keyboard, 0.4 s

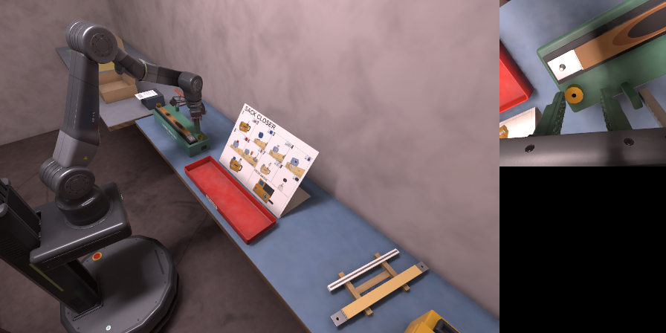R -223 658 973, 0 100 0, -30 0 95, 42. Base. Camera 787, 3 68 74, 100 -4 0

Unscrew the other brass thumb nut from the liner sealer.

> a49 r17 w34 e44
